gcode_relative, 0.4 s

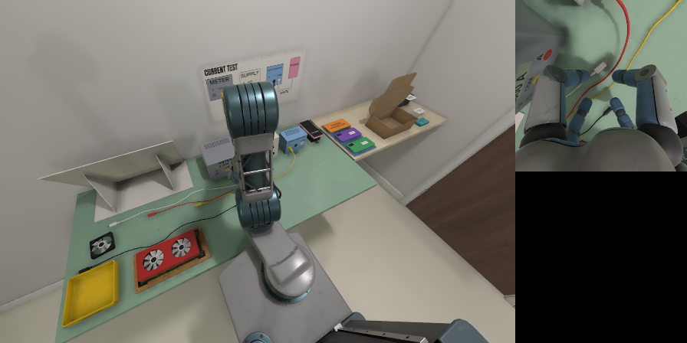R 470 -53 62, 0 -1 -100, -99 15 0, 58, tips 0 -39 157, 38 0 157, 0 38 158, -38 0 157. Base. Head -28 51. Camera 7 128 736, 55 -29 -78, -46 -89 0

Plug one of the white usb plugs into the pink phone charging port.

G91 G1 X0.7 Y-0.4 Z-1.2 A0.4 B0.1 C-1.2 S57.3
